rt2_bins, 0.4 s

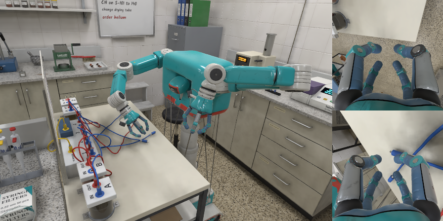R 387 107 57, -46 45 -76, -12 -88 -45, 34, tips 0 -24 123, 24 0 123, 0 24 123, -24 0 124. L 325 441 244, 30 1 -95, -67 -70 -22, 34, tips 0 24 123, 23 0 123, 0 -24 123, -23 0 123. Base. Camera 760 979 649, -45 -78 -44, -87 49 4

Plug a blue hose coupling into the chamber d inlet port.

0 127 138 108 128 128 125 187 128 128 128 128 128 128 128 128 128 128 128 128 128 128 128 128 128 128 185 128 128 128 128 128 128 128 128 128 128 128 128 128 128 128
